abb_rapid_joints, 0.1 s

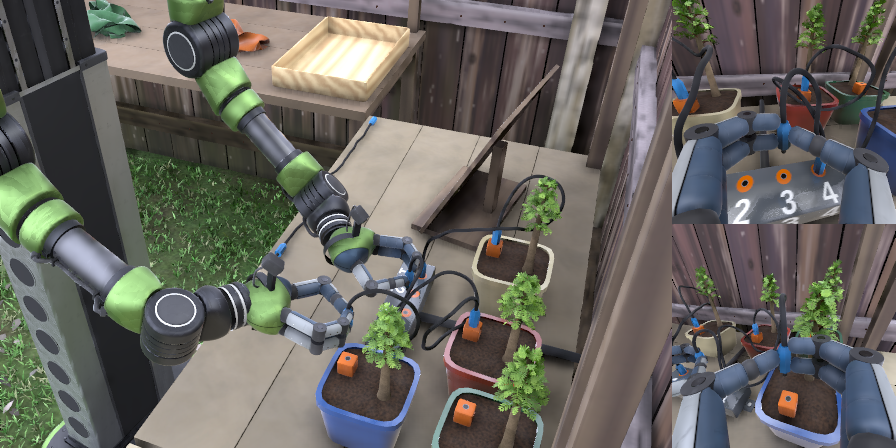R joints 2 -8 79 89 -67 -15, 548 -70 190, 89 44 -13, 45 -89 6, 8, tips 0 -12 128, 12 12 131, -12 12 131. L joints -6 -7 63 119 -42 -42, 552 120 113, 99 -2 -13, -3 -100 -7, 7, tips 0 12 127, 12 -12 130, -12 -12 130. Torso joints 804. Base. Camera 857 -637 831, -41 69 -60, 86 51 0
T_ROB_R: MoveAbsJ [2.0,-7.6,79.0,88.7,-67.3,-14.6], vmax, fine, tool0;
T_ROB_R: g_MoveTo 7.7;
T_ROB_R: Set_thumb [0.0,-12.5,127.8];
T_ROB_R: Set_index [11.5,12.2,130.8];
T_ROB_R: Set_middle [-11.5,12.4,130.7];
T_ROB_L: MoveAbsJ [-5.7,-7.3,63.3,119.4,-41.9,-41.7], vmax, fine, tool0;
T_ROB_L: g_MoveTo 7.3;
T_ROB_L: Set_thumb [0.0,12.5,127.1];
T_ROB_L: Set_index [11.5,-11.8,129.9];
T_ROB_L: Set_middle [-11.5,-12.0,129.9];
Set_torso [804.1];
Set_base [0.0,0.0,0.0];

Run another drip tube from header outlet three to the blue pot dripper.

T_ROB_R: MoveAbsJ [2.0,-7.9,79.8,88.5,-67.3,-14.1], vmax, fine, tool0;
T_ROB_R: g_MoveTo 0.0;
T_ROB_R: Set_thumb [0.0,-5.2,124.2];
T_ROB_R: Set_index [11.5,5.0,127.3];
T_ROB_R: Set_middle [-11.5,5.2,127.3];
T_ROB_L: MoveAbsJ [-5.8,-7.7,64.3,118.9,-41.5,-41.0], vmax, fine, tool0;
T_ROB_L: g_MoveTo 0.0;
T_ROB_L: Set_thumb [0.0,2.0,120.9];
T_ROB_L: Set_index [11.5,-3.0,125.5];
T_ROB_L: Set_middle [-11.5,-2.6,124.9];
Set_torso [779.8];
Set_base [0.0,-0.1,0.0];
